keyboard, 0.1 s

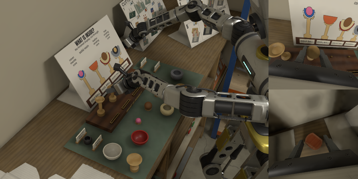R -69 959 1485, -55 77 33, 52 0 85, 69. L -98 883 1041, -61 64 47, 61 1 79, 43. Base. Camera 992, 0 65 76, 100 0 0

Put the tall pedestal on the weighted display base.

R> d1 f1 w1 L> f1 x6
